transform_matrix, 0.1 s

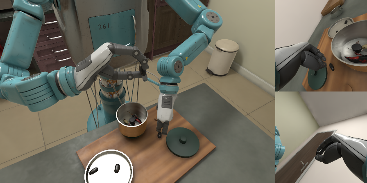R 529 -97 378, 31 87 -39, 7 39 92, 13, tips 15 34 124, 23 61 125, 6 61 125. L 527 -1 76, 2 0 -100, -84 54 -1, 4, tips 15 -38 124, 24 -55 125, 7 -58 125. Base. Camera 818 -258 633, -62 34 -70, 47 88 0
right matrix: -0.949 0.066 0.309 0.529 0.309 0.392 0.866 -0.097 -0.064 0.917 -0.393 0.378; gripper: 0.013; thumb: 0.015 0.034 0.124; index: 0.023 0.061 0.125; middle: 0.006 0.061 0.125
left matrix: -0.542 -0.840 0.019 0.527 -0.840 0.543 0.003 -0.001 -0.013 -0.014 -1.000 0.076; gripper: 0.004; thumb: 0.015 -0.038 0.124; index: 0.024 -0.055 0.125; middle: 0.007 -0.058 0.125
base: 0.000 0.000 0.000

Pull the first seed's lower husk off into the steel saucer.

right matrix: -0.949 0.066 0.309 0.529 0.309 0.392 0.866 -0.097 -0.064 0.918 -0.392 0.378; gripper: 0.000; thumb: 0.015 0.038 0.124; index: 0.023 0.060 0.125; middle: 0.006 0.059 0.124
left matrix: -0.670 -0.741 0.031 0.527 -0.742 0.671 0.002 0.000 -0.022 -0.022 -1.000 0.074; gripper: 0.020; thumb: 0.015 -0.030 0.125; index: 0.024 -0.064 0.126; middle: 0.007 -0.064 0.126
